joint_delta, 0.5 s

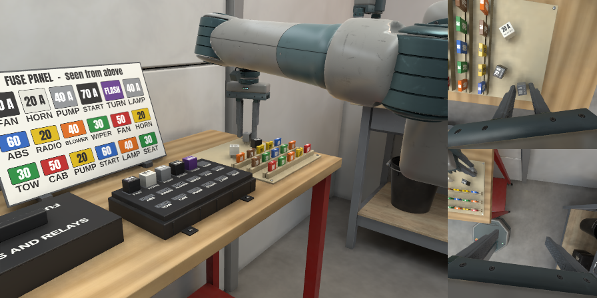R joints -4 119 24 116 -56 92 -145, 412 -441 1155, 0 0 -100, 0 -100 0, 128. L joints 95 -6 -100 64 -81 83 -3, 646 -139 900, 0 0 -100, 95 30 0, 36. Torso joints 650. Base. Camera -34 766 1212, 62 -72 -31, -76 -65 1

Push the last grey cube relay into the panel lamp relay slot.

L497500498500498498499464 B500500500
